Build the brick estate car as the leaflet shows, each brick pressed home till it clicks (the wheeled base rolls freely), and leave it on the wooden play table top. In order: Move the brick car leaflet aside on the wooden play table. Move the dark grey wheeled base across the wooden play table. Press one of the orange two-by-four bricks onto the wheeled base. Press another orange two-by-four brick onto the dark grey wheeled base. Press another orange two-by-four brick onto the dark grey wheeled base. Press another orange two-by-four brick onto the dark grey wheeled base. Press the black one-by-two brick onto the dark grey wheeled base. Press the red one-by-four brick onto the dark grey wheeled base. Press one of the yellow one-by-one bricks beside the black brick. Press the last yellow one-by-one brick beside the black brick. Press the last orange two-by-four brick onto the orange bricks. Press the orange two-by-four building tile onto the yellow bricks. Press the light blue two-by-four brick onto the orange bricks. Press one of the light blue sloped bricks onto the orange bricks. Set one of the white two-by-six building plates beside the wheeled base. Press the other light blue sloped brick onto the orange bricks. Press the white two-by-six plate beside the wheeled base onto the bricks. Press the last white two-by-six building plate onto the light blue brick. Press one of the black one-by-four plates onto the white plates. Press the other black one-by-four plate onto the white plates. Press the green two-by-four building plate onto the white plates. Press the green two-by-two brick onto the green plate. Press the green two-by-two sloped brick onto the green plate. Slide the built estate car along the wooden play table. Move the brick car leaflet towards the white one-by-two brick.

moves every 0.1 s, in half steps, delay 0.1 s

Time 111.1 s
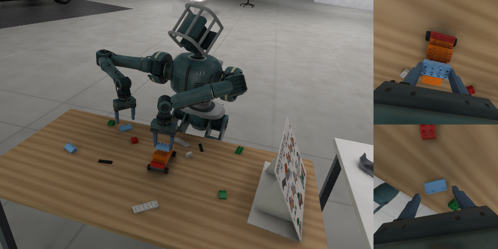C531 R433697579500600500418500442079e393632643 L488688509500600500403500524063e559609518

L497514500
L497518500
L497518500
L500518500e494500500
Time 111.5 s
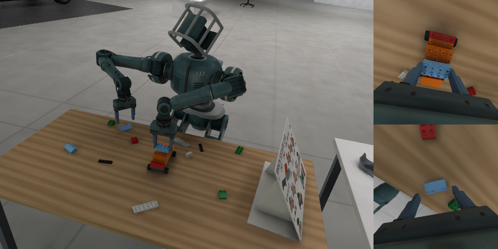C531 R433697579500600500418500442079e393632643 L488691510500600500403500524063e558611517

L500516497e494500500
L500514497
L500512500
L501514501
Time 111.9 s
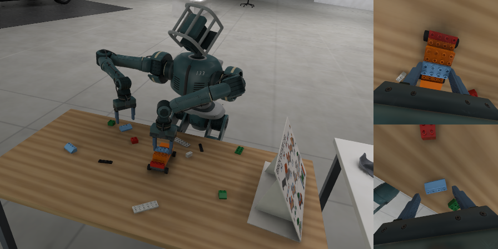C531 R433697579500600500418500442079e393632643 L487694509500600500403500524063e557611517

L503518503
L503528503501500499500
L506538503503500497500
L506536503
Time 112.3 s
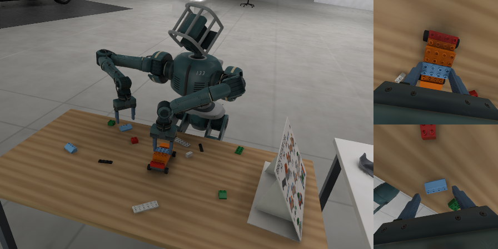C531 R433697579500600500418500442079e393632643 L488695509500600500403500524063e556612517

hold
hold
R500518497 L503516503501500499500
R500536497500498500500 L500504500500500500510
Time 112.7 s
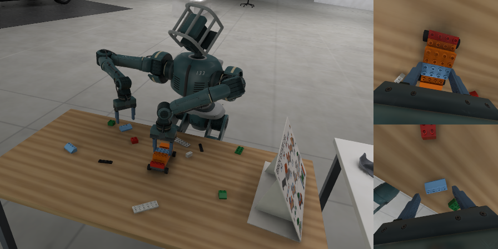C531 R433697579500600499418500442079e393632642 L488695509500600500403500524063e557612517

R501546499 L499500499500500500509
R500544500 L500500500
R500532500
R500520500500500500460
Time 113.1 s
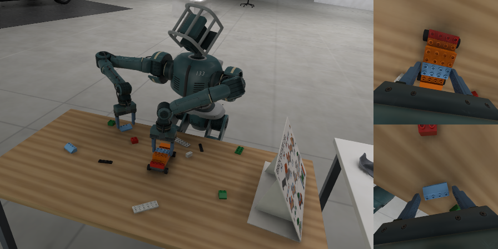C531 R433707579500600500419500442079e393635641 L487696509500600500403500524072e557612517

R500508500500500500460
R500502500500500500460
R500500500500500500460
R500500500500500500490
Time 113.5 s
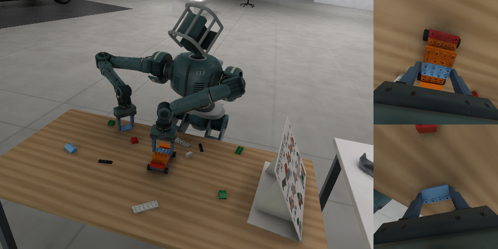C531 R433708579500600500419500442063e393635641 L488695509500600500403500524072e557612517

R500500500500500500490
R500500500500500500490
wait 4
R500488500 L500488500
R503474497500496500500 L498474496499502501500
R515456487500484500500 L499460477497510506500
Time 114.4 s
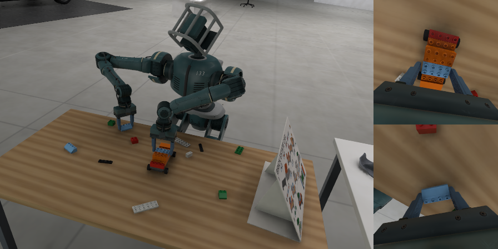C531 R433706579500600500419500441063e393634641 L487693509499600499403500524072e557611517

R528444469500468500500 L498456452494518513475
R548444447500444500500e506468422 L493464415488532522500
R566450427500422500500e516462390 L490476389482544529500
R575460417500412500500e526466378 L491492373477550531500
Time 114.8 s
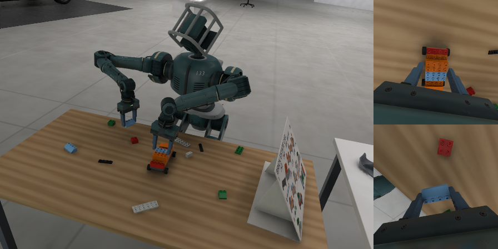C531 R442694568500600500448500415063e394628626 L486685493484599493411489545051e565612515

R578470414500410500500e536474379 L489500369472550531500
R576474415499410499500e545482387 L489506369468548530500
R578476417499410499500e551486395 L488508370465548530500
R578474417499410499500e559488402 L486514369462548527500
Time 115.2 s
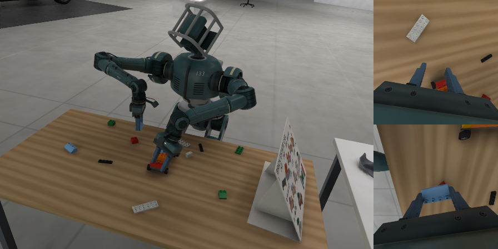C531 R459688550500600500511500401063e404623601 L484686465459590483437486576047e571624512

R576474415499410499500 L488520373460542526500
R575474417499410499500 L491532400466532520500
R575476417499410499500 L494540432474522514500
R575480417499410499500e584498425 L494538465485512508500
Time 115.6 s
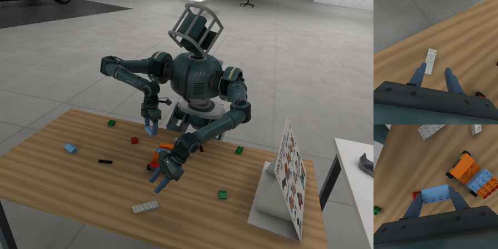C531 R475683532500600500570500429063e418623582 L483692444442578475459498591047e566639511

R574490418500412500500 L497532489
R559508435497430500500 L497518500
R540528455499450499500 L499508501
R519534476499474499500
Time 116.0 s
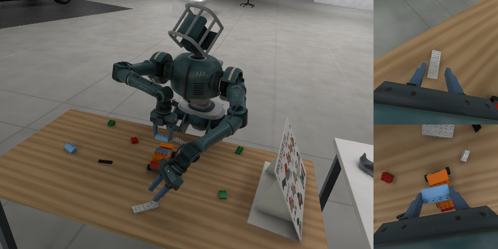C531 R488684518500600500596500473063e434626571 L483696443441576474461500592047e565643511

R505530491
R499518499 L500500500
hold
hold
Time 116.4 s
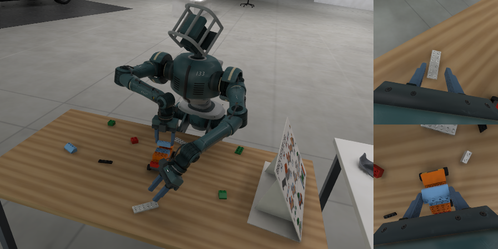C531 R489688517500600500597500477063e434628570 L482697443441576474461500592047e565643511

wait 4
R501508499499500501500
R501516499
R501520499499500501500
R500518500
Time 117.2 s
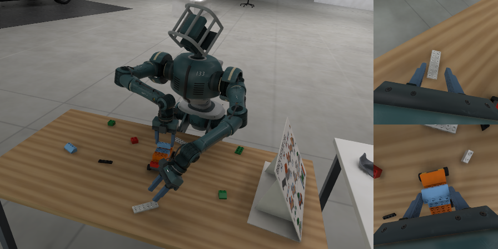C531 R489691517499600499597501477063e435630570 L482697443441576474461500592047e565643511

R500518500
R499516499
R500514497
R500512500
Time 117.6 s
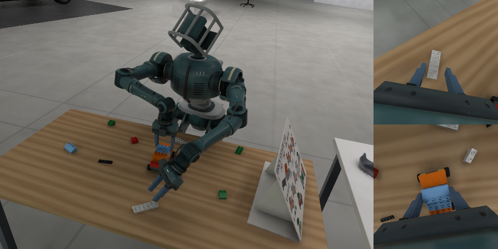C531 R489694517499600499597501477063e435631569 L482697443441576474461500592047e565643511

R500514500e500500500
R499520501501500501500
R497528503
R497538506504500501500
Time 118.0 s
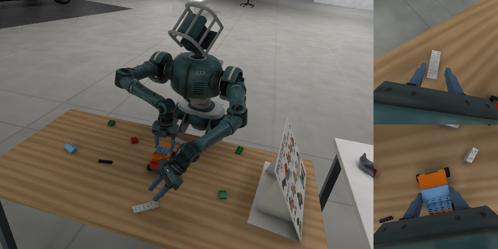C531 R489696517498600498597501477063e435631569 L482696443441576474461500592047e565642511

hold
R497532506
hold
hold
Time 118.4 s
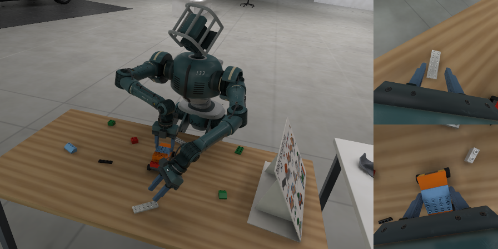C531 R489696517499600499597501477063e435632569 L482696443441576474461500592047e565642511

hold
R499516501501500501500 L503520497
R500504500500500500510 L506538497501498499500
R499500499 L507550498
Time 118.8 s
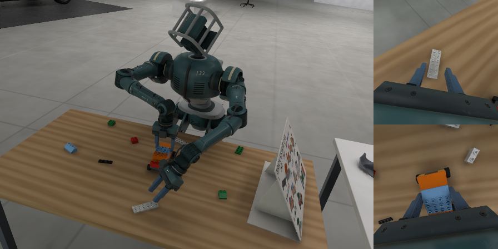C531 R489696517499600499597501477063e435632569 L483700443441577474460500592047e565644511

R500500500 L503546500
L501536501
L500522500500500500460
L500508500500500500460
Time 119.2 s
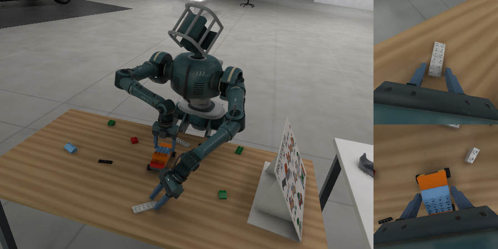C531 R489696517499600499597501477073e435632569 L484708443441577474460500592042e564649512

L500502500500500500460
L500500500500500500467
hold
hold
hold
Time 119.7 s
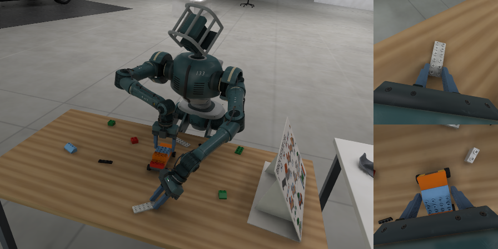C531 R489696517499600499597501477073e435632569 L484708443441577474460500592031e563649512

hold
R500488500 L500490500
R497474500500502500500 L503478503
R492452500500508500500 L509458511
R479436502500520500506e485464513 L517446526
R451434504500544500500e470458524 L532442551
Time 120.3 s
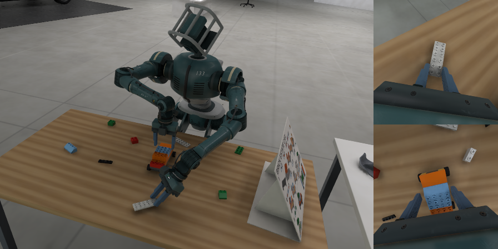C531 R488689517499600499596501473073e433627571 L485702444441577474460500592031e570643511

R425444505500568500500e455466535 L548446573e601434502
R411466506500582500500e448480539 L555454588
R407486508501586499500e447490541 L560466595
R405498506501586499500e452496538 L562484599
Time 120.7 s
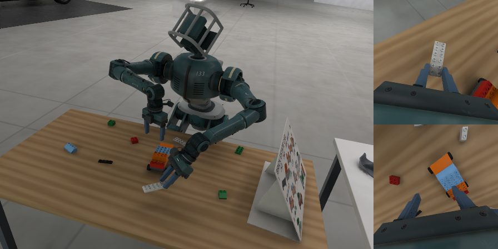C531 R472679518499600499571500429079e423622578 L495691460441576474459500591031e592630513

R407500505500586500500e455496540 L562500596
R410500505500586500500e461500537 L554534584500502500500
R407500505500586500500e464500537 L543562569
R405502506500586500500e466498537 L526576543
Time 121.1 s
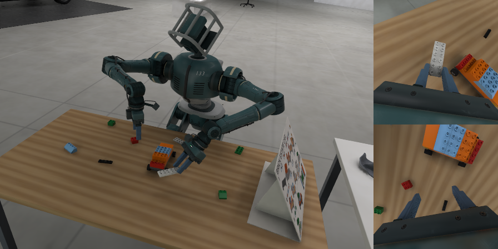C531 R452679519499600499515499401079e414622587 L507694479441576474460501592031e606629519

R407500505500588500500e471498535 L512570519
R408500506501588499500e476500530 L503552506
R407500505501586499500e479502529 L500534500
R407500508500586500500e480500528 L500516500
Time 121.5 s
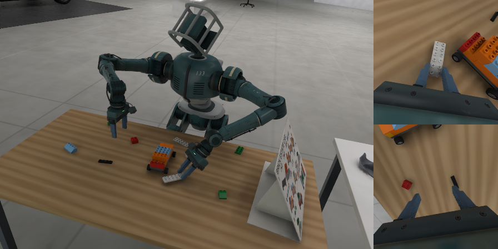C531 R432679521500600499452499412079e409622594 L509707483441576474460500592031e606633518

R408500506500586500500e483502525 L500506500
R407500505501586499500e488502516
R407504505503586500500e493502510
R407502505503586500500
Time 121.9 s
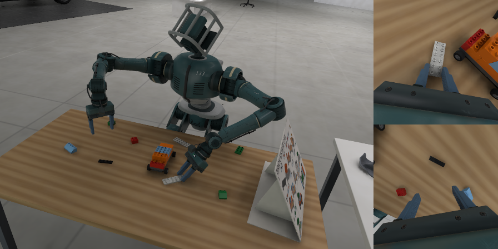C531 R412679522500600500409500458079e406622598 L509708483441576474460500592031e606633518

R408500506500586500500
R408504506500586500500
R408510506501586499500
R410530505501584499500
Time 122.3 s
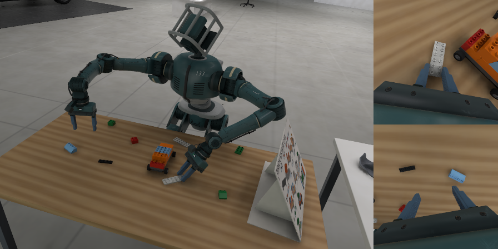C531 R392679523500600500402500520079e406625597 L509708483441576474460500592031e606633518

R415552504503578500500
R442568502501554501500e511534475
R470570500501528501500e511530485
R490554499
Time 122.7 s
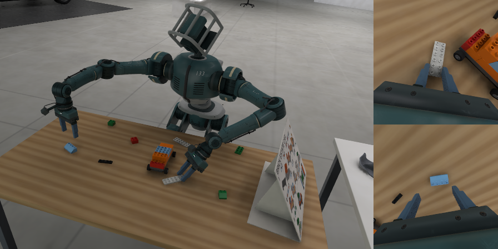C531 R377690524500600500423500564079e408632592 L509708483441576474460500592031e606633518

R499536499499502501500
R501518499
R500508500
hold
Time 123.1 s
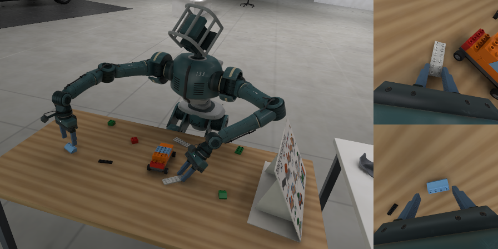C531 R376697524500600500424500565079e408634592 L509708483441576474460500592031e606634518

hold
hold
R497518503
R495536506500500503500 L500504500500500500513
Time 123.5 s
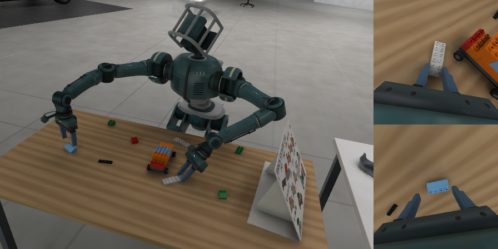C531 R376698524500600500424500565079e407635593 L509708483441576474460500592031e606634518

R495548506
R497546503
R497534500 L501502496
R499520499500500500460
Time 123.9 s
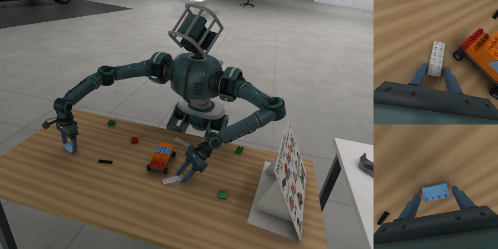C531 R375707525499600500424499565079e407639593 L509708483441576474461500592043e606634518

R500508500500500500460
R500504500500500500460
R500500500500500500460
R500500500500500500490
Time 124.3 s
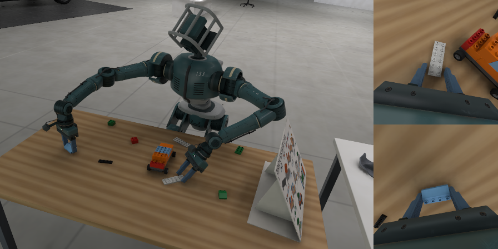C531 R375708525499600500424499565063e407640593 L509708483441576474460500592043e606634518

R500500500500500500490
R499500499500500500490
hold
hold
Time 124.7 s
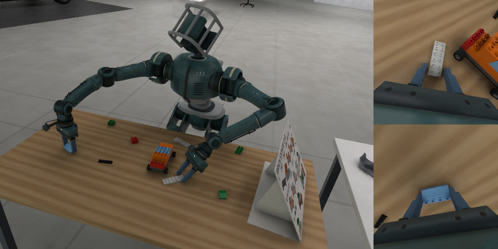C531 R375708525499600500424499565063e408640592 L509708483441576474460500592043e606634518

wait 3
R501488499 L500490497
R504476498 L503478497500504497500
R517458496500498500500 L510458492492514488500
R536448490500494500500 L520450483486528477540
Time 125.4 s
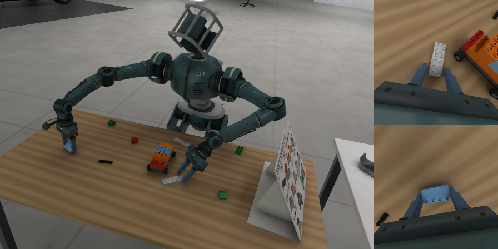C531 R376705525498600500424499565063e407637593 L510705482442577475462501593044e607631518

R566446481500490500500e496460507 L533452476480548466540
R591456474500488500500e501460501 L542464471478562456540
R608466470500488500500 L546472466476572452540
R613474467501486499500 L548478465479576451540
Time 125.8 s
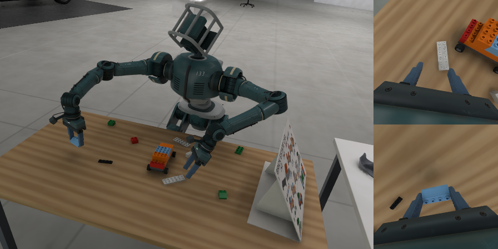C531 R391695521498600499419499559063e407629594 L517696477456588482501521598071e605625518

R614476466501484499500 L549482464485580454534
R617478466500484500500e529478465 L552482463489582455500
R617480466500486500500 L548484465495580458500
R617480466501486499500 L544484469500574465500
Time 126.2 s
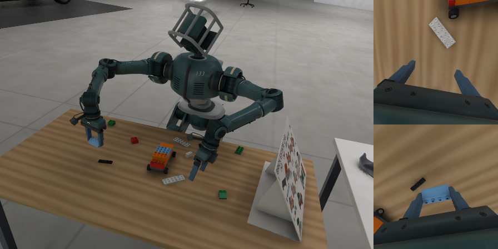C531 R416690513498600499413499550063e413626587 L528692469480598492561519577107e598623516

R617480466501486499500 L537488474503564470500
R617480466500484500500 L529490480503550479500
R616480467500484500500e559488453 L518494486502532486500
R614480466500486497500e566484454 L511498491502518491500
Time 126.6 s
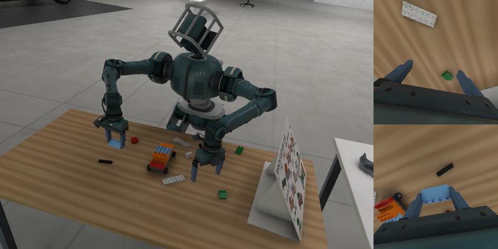C531 R441686506499600500409499540063e424624577 L535689465497600499589503545110e591622514

R616480464499486499500 L507500495501508496500
R616482464500486500500
R617486466500486500500 L500500500
R613494467500486500500 L500500500500500500500
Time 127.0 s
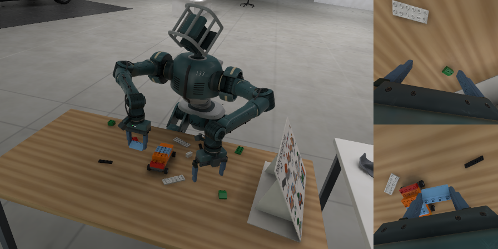C531 R466682499499600500405499531063e441623568 L536689464500600500592500540110e590622514

R591512474500488500500
R563530481499492499500
R531534490499496499500
R508530497e508508497
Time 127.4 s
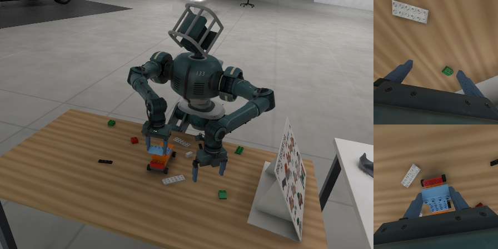C531 R483685494499600500403499523063e454628563 L536689464500600500592500540110e590622514

R500518500
hold
R500502500
hold
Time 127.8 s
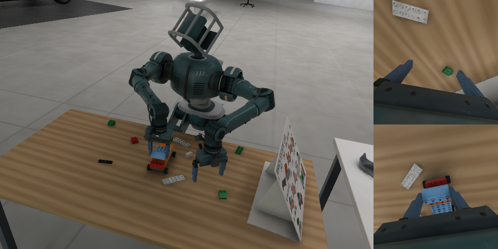C531 R483688493499600499403499523063e454628563 L536689464500600500592500540110e590622514

hold
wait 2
R496508499
R493516496499500501500
R496520496
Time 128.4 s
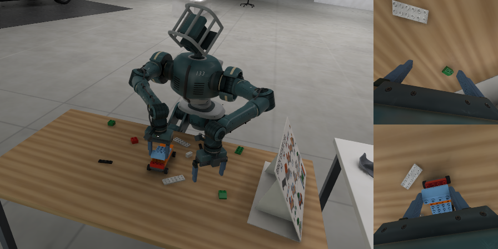C531 R483689493499600499403499523063e454629563 L536689464500600500592500540110e590622514

R499518499
R501518501
R499518501
R500514500
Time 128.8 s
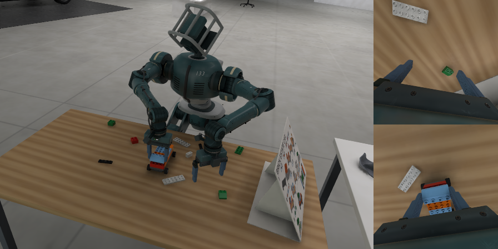C531 R483693493499600499403499523063e453631563 L536689464500600500592500540110e590622514

R500512500
R501514501
R500520503
R500530503501500501500 L499502499
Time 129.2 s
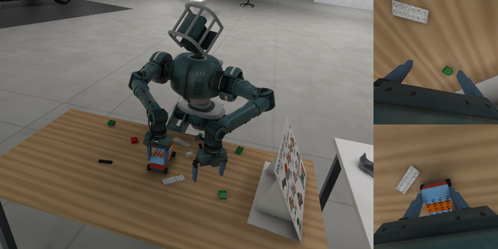C531 R483695493499600499403499523063e453631563 L536689464500600500592500540110e590622514

R500540503503500500500
R500542503
hold
hold
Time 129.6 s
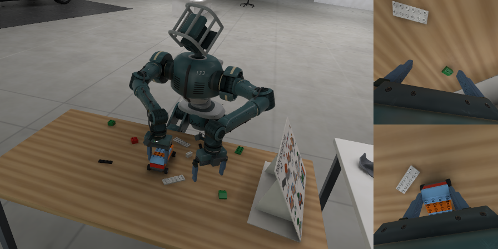C531 R483695493499600499403499523063e454632562 L536689464500600500592500540110e590622514

R500518500501500499500
R500500500
R500494500
R500492500
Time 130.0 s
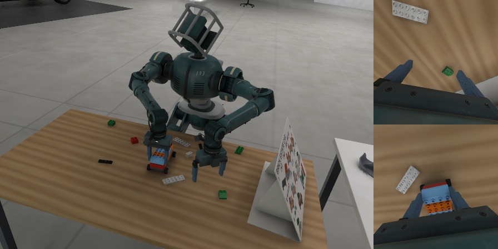C531 R483695493499600499403499523063e453632562 L536689464500600500592500540110e590622514

hold
hold
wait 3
R501502501
R501504501
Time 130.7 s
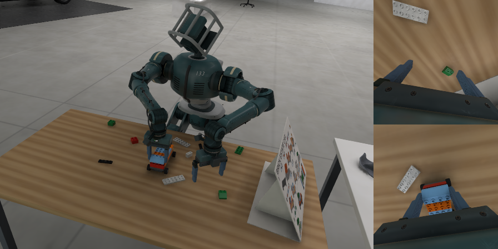C531 R483694493499600499403499523063e453631563 L536689464500600500592500540110e590622514

R500506500
R500508500
R501514501
R500518503
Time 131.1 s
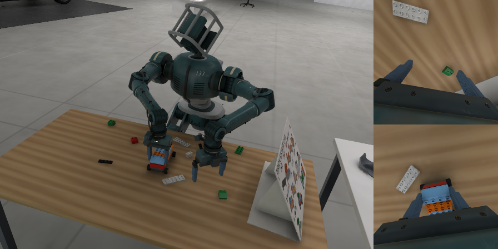C531 R483695493499600499403499523063e453632562 L536689464500600500592500540110e590622514

R500528503
R500536503503500500500
R500534503
hold
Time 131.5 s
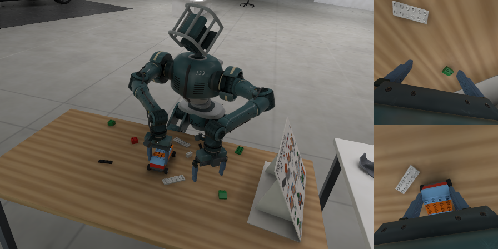C531 R483696493498600499403499523063e453633562 L536689464500600500592500540110e590622514

hold
R501516501501500499500e500498500
R500504500500500500510
R500500500
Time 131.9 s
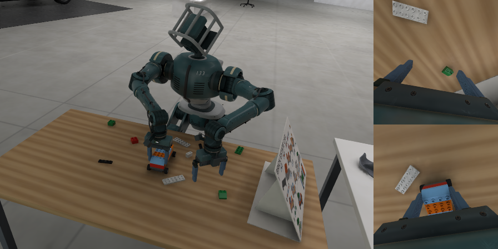C531 R483696493498600498403499523063e453631563 L536689464500600500592500540110e590623514

hold
hold
R500496500
R500488500
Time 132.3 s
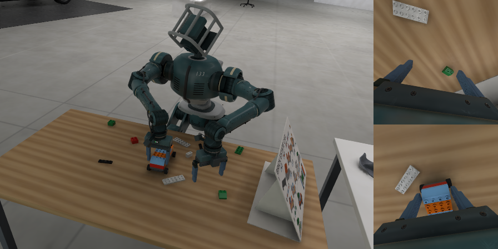C531 R483696493498600498403499523073e453631563 L536689464500600500592500540110e590623514

R503474503 L499502501
R509462519500504500500 L492502506
R519454542500510500537 L481502509
R532462575500516500500 L463502517e479490497
